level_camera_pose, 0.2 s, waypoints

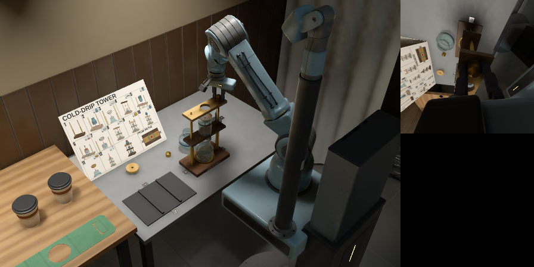R 63 978 1447, 0 100 0, 92 0 -40, 24. Base. Camera 1285, 0 63 78, 100 0 0
R516744612500600500592500460024 B500500500

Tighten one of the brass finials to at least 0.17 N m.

R516744612499600500585501447000
